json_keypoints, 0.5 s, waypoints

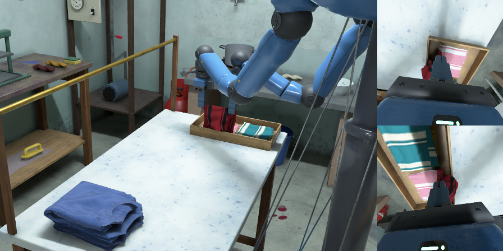R 475 11 130, 4 3 -100, -47 88 1, 4. L 599 75 132, -1 1 -100, 47 -88 -1, 2. Base. Camera -674 1221 759, 70 -59 -39, -63 -77 5
{"right": {"points": [470.3, 6.9, 249.8, 480.8, 0.1, 129.8, 469.4, 21.2, 130.1]}, "left": {"points": [599.8, 74.7, 252.1, 604.0, 65.9, 132.1, 593.9, 84.9, 132.2]}, "base": [0.0, 0.0, 0.000]}

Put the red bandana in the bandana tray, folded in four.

{"right": {"points": [513.4, -70.8, 198.5, 518.0, -72.1, 77.9, 505.9, -49.6, 79.9]}, "left": {"points": [639.1, -2.5, 200.6, 642.3, -4.2, 80.3, 633.0, 13.4, 81.4]}, "base": [0.0, -0.1, 0.000]}
